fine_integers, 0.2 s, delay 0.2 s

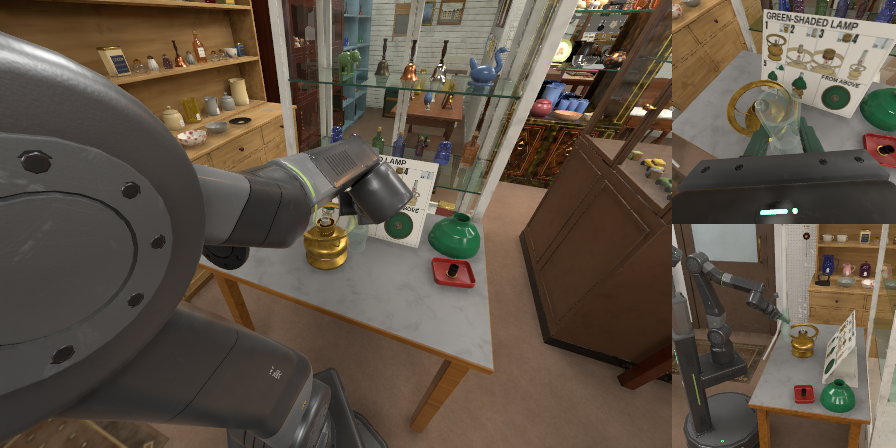R 370 -265 288, 75 -20 -63, -26 -97 0, 39. Camera -91 -31 643, 73 -28 -62, -36 -93 0
37004,-26493,28834,27199,-3623,12890,3909

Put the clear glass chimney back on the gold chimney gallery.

44956,-23776,34026,27904,-1826,13281,2799
